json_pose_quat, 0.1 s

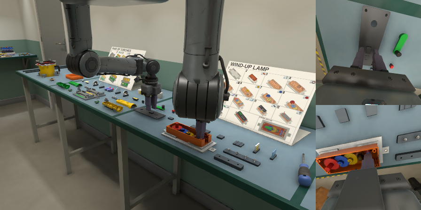R 312 -81 841, 0 0 -100, -1 -100 0, 0. L 388 270 845, 0 0 -100, 100 0 0, 28. Base. Camera -362 -514 1245, 67 66 -34, 70 -71 0
{"right": {"position": [0.312, -0.081, 0.841], "rotation": [0.002, -1.000, 0.007, 0.001], "gripper": 0.000}, "left": {"position": [0.388, 0.270, 0.845], "rotation": [0.001, -0.708, -0.706, 0.000], "gripper": 0.028}, "base": [0.000, 0.000, 0.000]}

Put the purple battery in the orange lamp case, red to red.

{"right": {"position": [0.315, -0.086, 0.858], "rotation": [0.002, -1.000, 0.007, 0.000], "gripper": 0.024}}
